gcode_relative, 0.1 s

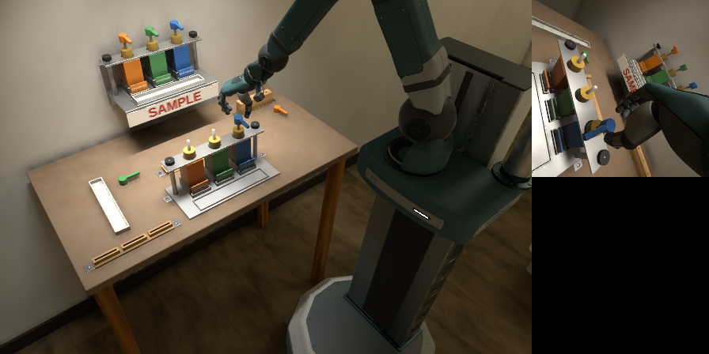R 218 -486 1050, -15 -10 -98, 52 -86 1, 43, tips 15 18 124, 21 76 125, 4 76 125. Base. Camera 778 362 1720, -46 -58 -67, -79 61 2

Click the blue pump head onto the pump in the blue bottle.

G91 G1 X0.3 Y-0.3 Z-3.3 A-0.8 B1.5 C1.9 S43.2
